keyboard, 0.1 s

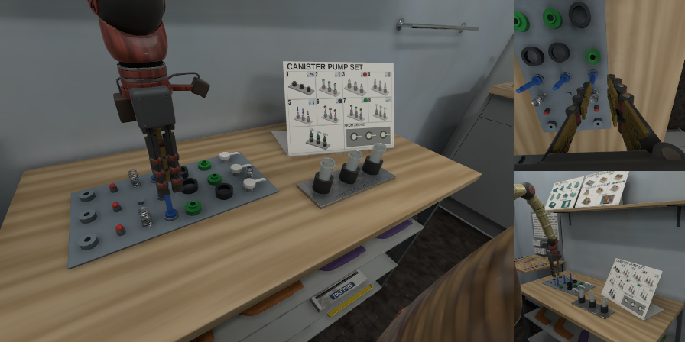R -156 276 354, 1 100 0, 49 0 -87, 28. Base. Camera 397, 3 57 82, 100 -6 0

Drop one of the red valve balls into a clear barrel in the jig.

> a21 f3 s9
